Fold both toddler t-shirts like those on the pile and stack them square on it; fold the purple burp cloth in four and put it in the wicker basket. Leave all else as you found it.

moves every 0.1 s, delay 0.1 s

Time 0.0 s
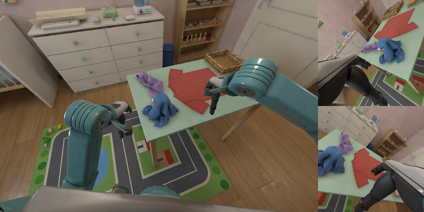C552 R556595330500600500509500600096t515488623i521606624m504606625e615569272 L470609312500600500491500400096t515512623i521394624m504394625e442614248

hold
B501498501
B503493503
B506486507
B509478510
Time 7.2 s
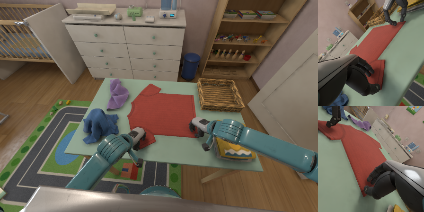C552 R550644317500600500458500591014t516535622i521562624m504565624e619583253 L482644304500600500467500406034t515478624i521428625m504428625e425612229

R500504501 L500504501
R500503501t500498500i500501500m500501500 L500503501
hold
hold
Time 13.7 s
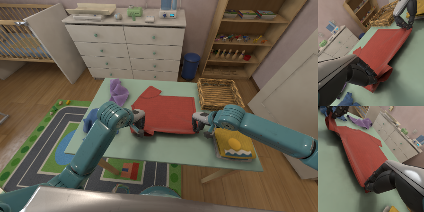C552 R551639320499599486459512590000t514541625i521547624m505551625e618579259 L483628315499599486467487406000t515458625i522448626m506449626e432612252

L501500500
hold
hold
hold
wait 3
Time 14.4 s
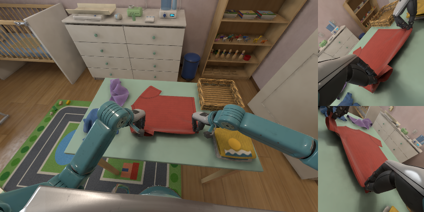C552 R550639320499599486459512590000t514541625i521547624m505551625e618579260 L483628316499599486467487406000t515458625i522448626m506449626e432612253

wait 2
R501499502499501500500 L500498502499500501500
R501498503498502500500 L500496506498499501500
R501497504497504500500 L501494510497498501500e500495517
R501496505497505499500 L501493512497497501500e497492524
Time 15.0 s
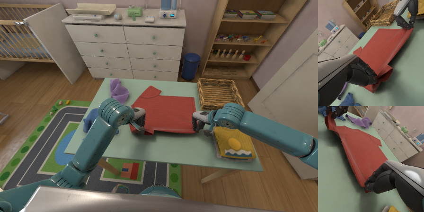C552 R551639320498599484460514591000t514541625i521547624m505551625e618579260 L483627317498599484468485406000t515458625i522447626m506449626e433611255

R501495507496506499500 L501492515496497501500e501492525
R501495508495507499500 L502493517495497501500e503491526
R502496509495508499500 L502494519495496501500e501488527
R501497508495508499500 L501496519495496501500e503488524
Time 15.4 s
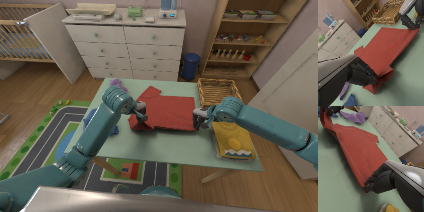C552 R551637323498598478470520593000t514541625i521547624m505551625e616579263 L484624324498598478473478406000t515458625i522447626m506449626e434608265

R501498508495507498500 L501497518495496501500e503488523
R501499508495507498500 L502499518495496502500e502487523
R502500509494506498500 L501502519495496502500e503488520
R501500509494506499500 L502504519495496502500e504488519
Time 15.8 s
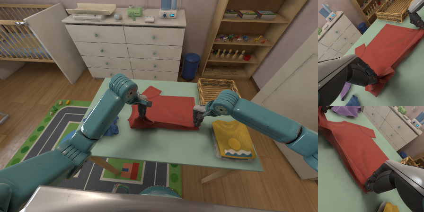C552 R552636326497596471480528594000t513541625i521545624m505551625e613579268 L484623331497595470479470407000t515458625i523447626m506448626e435602276

R501501508495506499500 L502506519495495502500t505462479e502486519
R502502508495505498500 L502507519496495502500e501485519
R502502508495505498500 L501507519496495502500e502485518
R501502508495505498500 L501508518495496502500e506486516
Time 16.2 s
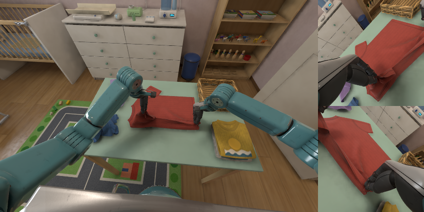C552 R552636330496593463489536592000t513542625i521545624m505551625e609578272 L485625339496593463487463408000t515458625i523447626m506448626e436596284

R501501508495505498500 L502508517495496502500e507486515
R501502507495505498500 L502509516496496502500e505485515
R501503507495505498500 L501510516496497502500e504484515
R502503507495505498500 L501511516496497502500e506484514
